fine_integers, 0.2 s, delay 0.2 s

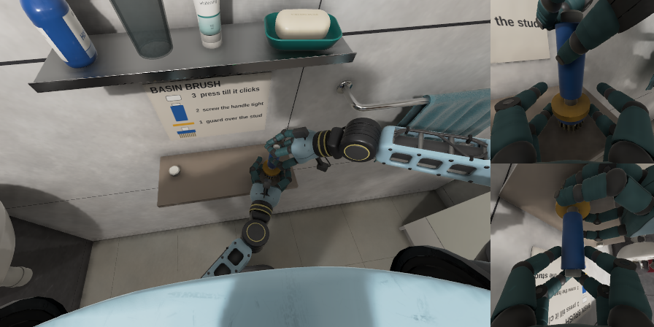R 436 -125 1029, 42 64 -64, -83 55 0, 26, tips 19 -20 131, 19 22 131, -19 6 130, -19 -6 130. L 425 -130 945, 91 -39 -12, -39 -92 0, 70, tips 19 43 131, 19 -43 132, -19 -33 134, -19 29 132. Base. Camera 119 -10 1504, 51 -6 -86, -12 -99 0
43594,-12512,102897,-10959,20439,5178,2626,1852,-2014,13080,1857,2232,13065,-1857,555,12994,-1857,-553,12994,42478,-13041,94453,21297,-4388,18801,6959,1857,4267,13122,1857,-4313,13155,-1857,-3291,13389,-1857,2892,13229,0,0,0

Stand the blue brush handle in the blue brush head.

43547,-12500,102314,-10948,20454,5191,1149,1852,-1021,12791,1857,567,12480,-1857,-810,12305,-1857,811,12305,42486,-13056,94440,21296,-4383,18795,6992,1857,4285,13121,1857,-4346,13154,-1857,-1642,13137,-1857,1584,12992,-1,-12,-3
